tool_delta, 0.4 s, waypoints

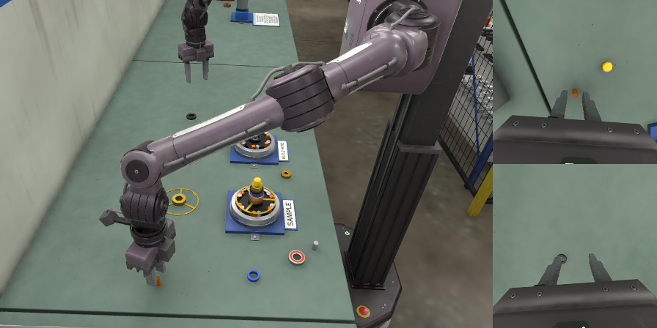R -140 641 1272, 0 100 0, 87 0 49, 52. L -157 723 520, 0 100 0, 35 0 94, 27. Base. Camera 762, 3 62 78, 100 -5 0

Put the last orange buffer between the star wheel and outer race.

R500500500500500500500 L499500508 B500500500
